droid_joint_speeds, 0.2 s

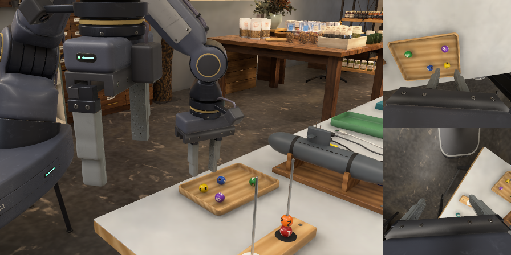R joints -15 20 -3 98 -20 68 21, 444 -180 240, 0 0 -100, 0 100 0, 110. L joints -40 55 -48 100 22 44 120, 466 163 62, -5 5 -100, -76 -65 0, 34. Torso joints 523. Camera 605 -528 396, -22 92 -33, 97 23 0

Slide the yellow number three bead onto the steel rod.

[0.00, 0.00, 0.00, 0.00, 0.00, 0.00, 0.00, 0.00, 0.11, 0.13, 0.10, 0.00, 0.07, -0.16, -0.04, 0.69, 0.000]
